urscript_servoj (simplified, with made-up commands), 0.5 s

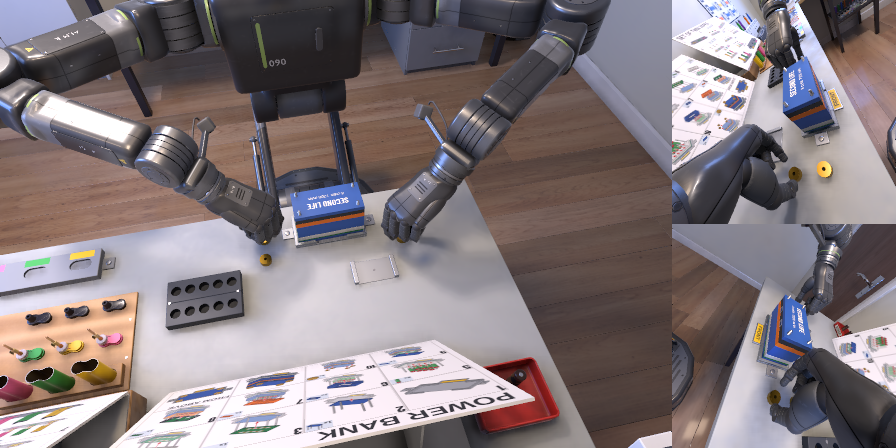R joints 113 55 -108 118 100 -44 -13, 439 -124 35, 0 0 -100, 33 95 0, 16, tips 15 25 124, 15 68 125, 6 44 74, -10 40 66, -21 40 60. L joints 108 52 -102 108 104 -47 -19, 490 129 36, 0 0 -100, -36 93 0, 16, tips 15 -25 124, 15 -69 125, 6 -43 74, -10 -40 66, -21 -39 59. Torso joints 174. Base. Camera 899 -52 669, -57 8 -82, 19 98 -3
right: servoj([1.9638, 0.9627, -1.8794, 2.0674, 1.7515, -0.7625, -0.2247])
right: rq_move(213)
right: set_thumb([0.015, 0.025, 0.124])
right: set_index([0.015, 0.068, 0.125])
right: set_middle([0.006, 0.044, 0.074])
right: set_ring([-0.010, 0.040, 0.066])
right: set_little([-0.021, 0.040, 0.060])
left: servoj([1.8809, 0.9039, -1.7820, 1.8796, 1.8116, -0.8169, -0.3242])
left: rq_move(212)
left: set_thumb([0.015, -0.025, 0.124])
left: set_index([0.015, -0.069, 0.125])
left: set_middle([0.006, -0.043, 0.074])
left: set_ring([-0.010, -0.040, 0.066])
left: set_little([-0.021, -0.039, 0.059])
set_torso([0.174])
set_base([0.000, 0.000, 0.0000])

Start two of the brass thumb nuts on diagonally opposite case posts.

right: servoj([1.9321, 0.9514, -1.9044, 2.0566, 1.7141, -0.7225, -0.2250])
right: rq_move(212)
right: set_middle([0.006, 0.043, 0.075])
right: set_ring([-0.010, 0.040, 0.067])
left: servoj([1.8411, 0.8985, -1.7944, 1.8733, 1.7790, -0.7808, -0.3289])
set_base([0.000, 0.000, 0.0003])
